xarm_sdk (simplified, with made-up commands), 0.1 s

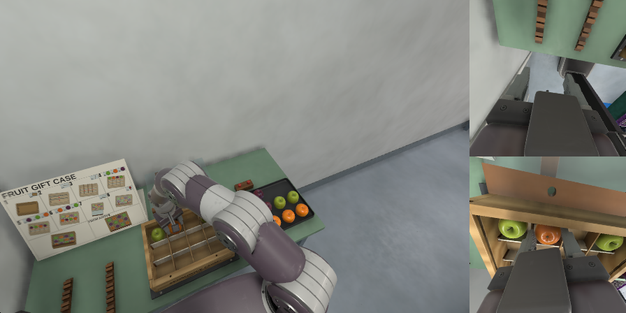R 480 41 57, 0 0 -100, 35 -94 0, 52. L 244 408 169, 0 0 -100, 0 -100 0, 70. Base. Camera 16 -30 884, 63 -28 -72, -40 -92 0
right.set_servo_cartesian([479.9, 41.2, 57.1, -179.8, 0.2, 20.3])
right.set_gripper_position(466)
left.set_servo_cartesian([243.6, 407.6, 168.9, -180.0, 0.3, 0.0])
left.set_gripper_position(630)
base.move(0.0, 0.0, 0.0)

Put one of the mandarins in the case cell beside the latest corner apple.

right.set_servo_cartesian([479.9, 41.2, 57.4, -179.9, 0.3, 20.3])
right.set_gripper_position(602)
left.set_servo_cartesian([243.5, 407.5, 168.9, -179.9, 0.3, 0.0])
